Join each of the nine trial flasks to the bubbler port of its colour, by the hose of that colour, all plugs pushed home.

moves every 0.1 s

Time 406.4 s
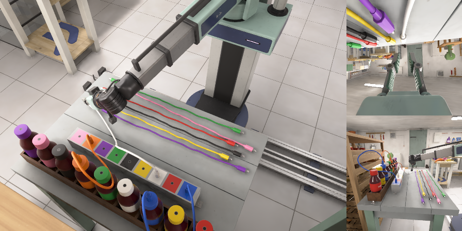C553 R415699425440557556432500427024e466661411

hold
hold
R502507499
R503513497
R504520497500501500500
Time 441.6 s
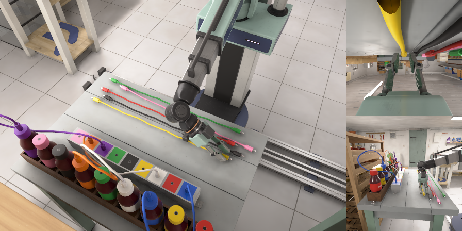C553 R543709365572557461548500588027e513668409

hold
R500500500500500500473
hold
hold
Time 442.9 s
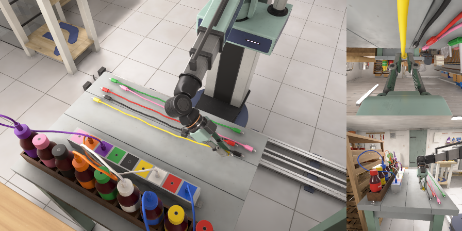C553 R542698364568564465541506591015e514656406

R479465470496482530500
R475471464496481532500
R472475462495481533500
R468478463495481533500
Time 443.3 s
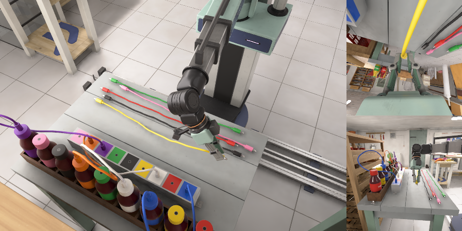C553 R534687353549583474517521596015e516638391

R463480467495481533500
R457482473495481533500
R452486483495481533500
R448490493496481533500
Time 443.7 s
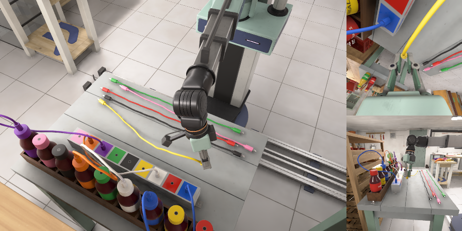C553 R521681344520595476486527595015e518627381

R446495504496481533500
R446498511496481533500
R446501516495481533500
R447502519495481533500
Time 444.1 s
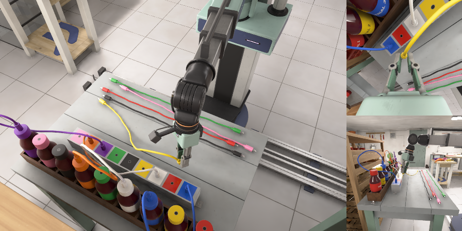C553 R503680345490596473457521588015e518626384

R447503519495481533500
R448504517496482531500
R450510510497486525500
R454517503498490518500
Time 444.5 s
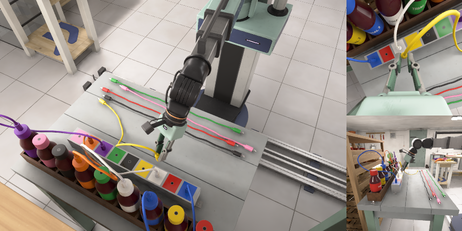C553 R486681351465586464435505576015e516631395

R464520495498494510500
R475519492499497505500
R486512493
hold
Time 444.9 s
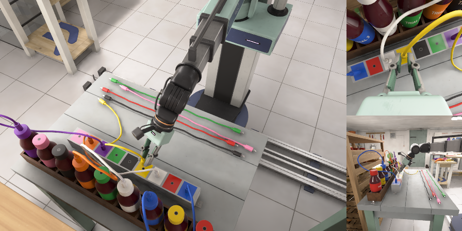C553 R476687349459582460431500572015e510638394

hold
hold
hold
hold
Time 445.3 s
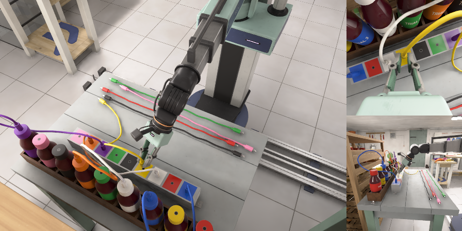C553 R476687349459582460431500572015e509639394

R500502500
R500505501
R499510501501500501500
R499515501
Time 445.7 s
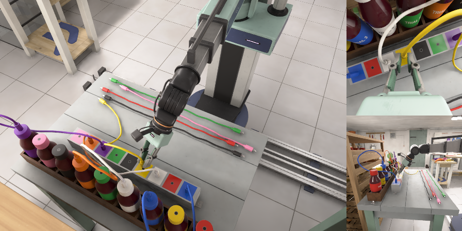C553 R476689349459582461431500572015e509640394

R499519500
R500521500
R500522500
R500519500
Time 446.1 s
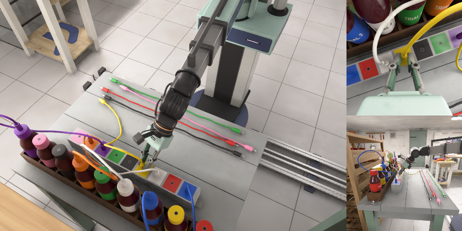C553 R476693349457581460431499572015e510644394

hold
R499512500
hold
hold
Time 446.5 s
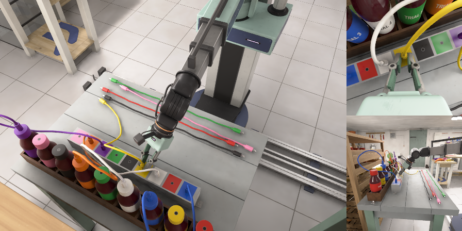C553 R475694349457580459431499572015e510645394

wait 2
R499508499
R500505499
R500501499
R500499499
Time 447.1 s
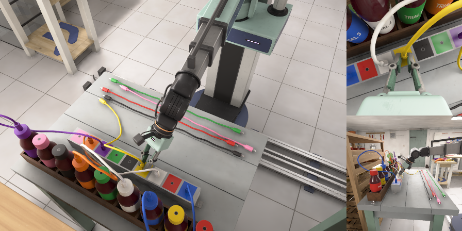C553 R475694349457581460431499572015e510645394

R500498500
hold
R500498500
hold
hold
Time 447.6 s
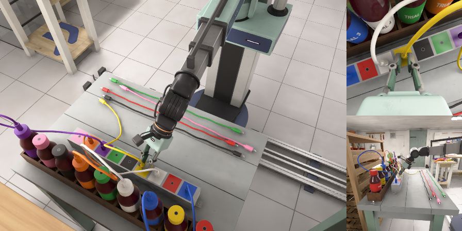C553 R475694349458582461431499572015e510644393

R500500500
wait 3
R500500500500500500512
hold
hold
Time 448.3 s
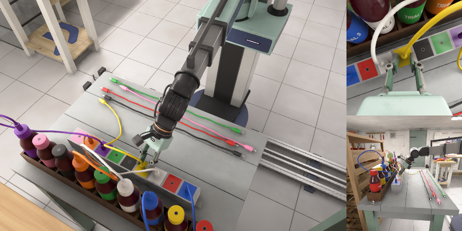C553 R475694349458582461431499572027e509644393

hold
R502499502
R507495507
R514488514501499500500
R523480525506496500500
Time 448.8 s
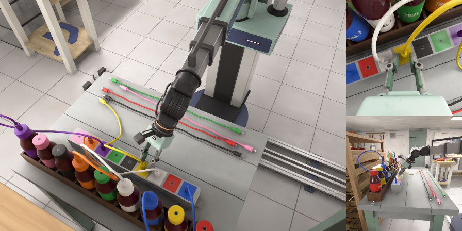C553 R477692350458582461431499572027e511643395

R524472534512491500500
R516464541521485501500
R502458544526480501500
R488455544530478501500
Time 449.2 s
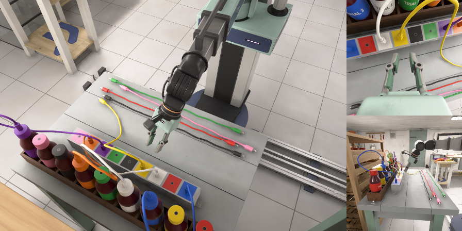C553 R483681362462588472422486561027e515631401

R478457545531477500500
R469464547532477500500
R463476549532477501500
R458491551532477501500
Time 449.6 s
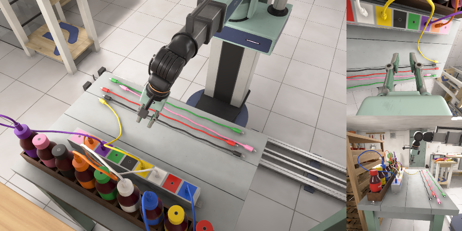C553 R475669378466594494410470530027e506618403

R455503551532477501500
R453512551532477501500
R453516550532477501500
R454518549532477501500
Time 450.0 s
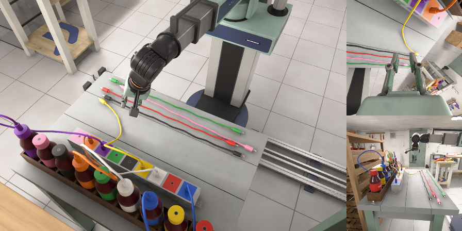C553 R460671394464591518407464494027e494621405

R453519549532477501500
R453519549532477501500
R453519549531477501500
R453519548531477502500
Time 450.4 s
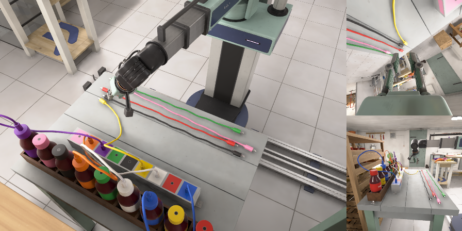C553 R445677411456581539413473458027e485631409

R453520548531477502500
R454521547531477502500
R460527541529479501500
R472538528522484501500
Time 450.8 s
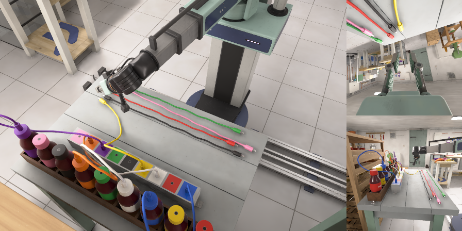C553 R430684426443565551428491431027e479644416

R484546515515489501500
R493543505
R498532501
R500518500
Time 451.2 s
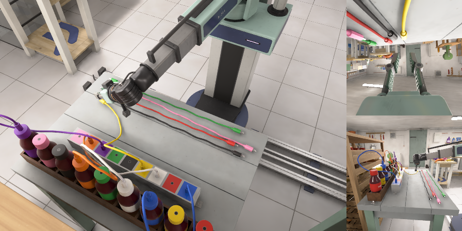C553 R426697430438557553435500424027e478659418

hold
hold
hold
R504503496500500499487
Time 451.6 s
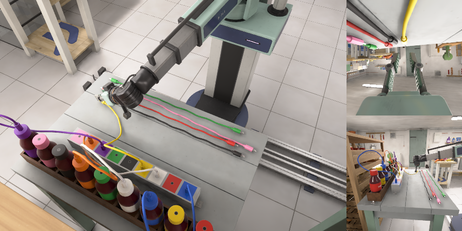C553 R427700430438557553435500424027e478661418

R508506492
R511510488
R512512488
R510515490
